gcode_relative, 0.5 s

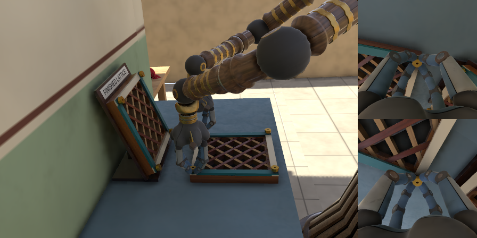R 670 -59 58, 0 0 -100, 93 -37 0, 19, tips 0 -19 178, 19 2 179, -1 19 179, -19 -1 179. L 674 218 59, 0 0 -100, 55 84 0, 18, tips 0 18 178, 18 4 179, 1 -20 179, -19 -3 178. Base. Camera 527 1216 713, 16 -89 -42, -99 -14 -9

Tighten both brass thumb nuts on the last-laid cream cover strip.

T1 G91 G1 X0.1 Y0.1 Z-0.6 A-0.1 B-0.3 C3.4 S3.8
T1 M100 (index) -0.1 -1.5 -0.5
T1 M100 (ring) -0.3 1.4 0.2
T2 G91 G1 X0.4 Y0.4 Z0.2 A0.1 B0.2 C3.4 S3.8
T2 M100 (index) -0.1 -3.7 -0.2
T2 M100 (middle) -1.7 -0.7 0.6
T2 M100 (ring) 0.1 1.2 0.0
